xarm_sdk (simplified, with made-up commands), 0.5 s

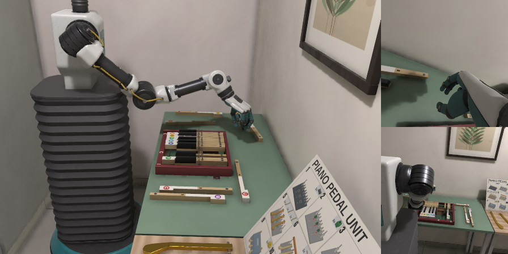R 655 -185 94, 5 0 -100, 90 -44 4, 26, tips 15 26 125, 24 67 126, 6 67 126, -10 41 66, -21 39 60. Base. Camera 327 -1432 665, 8 91 -42, 100 -8 2
arm.set_servo_cartesian([654.9, -184.8, 93.6, 177.7, -1.3, 63.8])
arm.set_gripper_position(229)
arm.move_thumb(15.2, 26.4, 124.5)
arm.move_index(24.0, 67.5, 125.6)
arm.move_middle(6.2, 67.0, 125.6)
arm.move_ring(-10.3, 40.6, 65.8)
arm.move_little(-21.2, 39.2, 59.6)
base.move(0.0, 0.0, 0.0)

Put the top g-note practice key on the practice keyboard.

arm.set_servo_cartesian([654.8, -185.1, 93.4, 177.7, -1.3, 63.7])
arm.set_gripper_position(227)
arm.move_thumb(15.3, 26.2, 124.6)
arm.move_index(24.0, 66.9, 125.6)
arm.move_middle(6.2, 67.1, 125.6)
arm.move_ring(-10.3, 40.6, 65.9)
arm.move_little(-21.5, 39.2, 59.8)
base.move(29.5, -33.3, 5.4)
